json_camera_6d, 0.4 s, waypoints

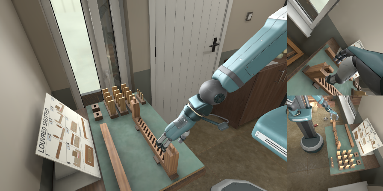R 105 179 554, -3 72 69, -91 27 -32, 58, tips 15 11 124, 21 83 126, 4 84 126. Base. Camera 649, -5 -85 -53
{"arm": {"position": [0.105, 0.179, 0.554], "rotation": [0.420, 0.640, -0.643, -0.907, 0.272, -0.322], "gripper": 0.058, "thumb": [0.015, 0.011, 0.124], "index": [0.021, 0.083, 0.126], "middle": [0.004, 0.084, 0.126]}, "base": [0.000, 0.000, 0.000]}

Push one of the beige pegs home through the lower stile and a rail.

{"arm": {"position": [0.103, 0.158, 0.541], "rotation": [0.421, 0.639, -0.644, -0.907, 0.273, -0.321], "gripper": 0.058, "thumb": [0.015, 0.011, 0.124], "index": [0.021, 0.083, 0.126], "middle": [0.004, 0.084, 0.126]}, "base": [0.000, 0.000, 0.000]}
